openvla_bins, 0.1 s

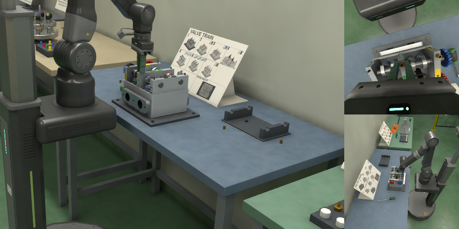R -125 -181 1858, -6 93 36, -44 -35 83, 17. Base. Camera 695, 5 -93 -36

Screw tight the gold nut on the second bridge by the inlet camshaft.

128 128 128 129 125 125 17 128 128 128
